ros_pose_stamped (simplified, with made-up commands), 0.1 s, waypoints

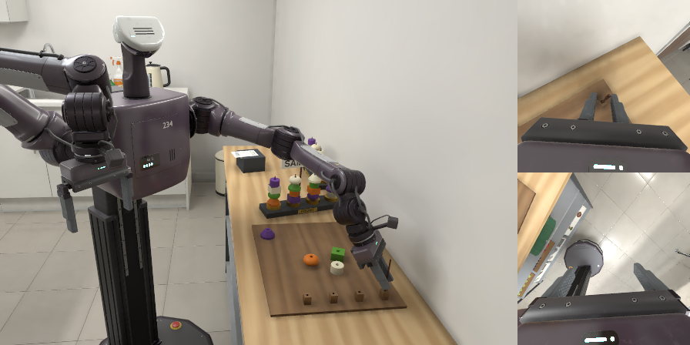R 332 -295 317, 0 0 -100, 0 -100 0, 110. L 758 224 65, 57 10 -82, 17 -99 0, 26. Base. Camera 993 -640 702, -57 73 -38, 78 62 3
right_pose: {position: {x: 0.3323, y: -0.2950, z: 0.3174}, orientation: {x: -1.000, y: 0.000, z: 0.001, w: 0.001}}
right_gripper: {position: 0.1100}
left_pose: {position: {x: 0.7581, y: 0.2238, z: 0.0652}, orientation: {x: -0.950, y: -0.080, z: -0.300, w: 0.028}}
left_gripper: {position: 0.0257}
base: {forward: 0.0000, left: 0.0000, turn_left: 0.000}

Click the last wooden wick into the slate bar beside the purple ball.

right_pose: {position: {x: 0.3320, y: -0.2951, z: 0.3174}, orientation: {x: -1.000, y: 0.000, z: 0.001, w: 0.001}}
left_pose: {position: {x: 0.7595, y: 0.2247, z: 0.0645}, orientation: {x: -0.950, y: -0.083, z: -0.301, w: 0.028}}
base: {forward: -0.0003, left: 0.0003, turn_left: 0.000}
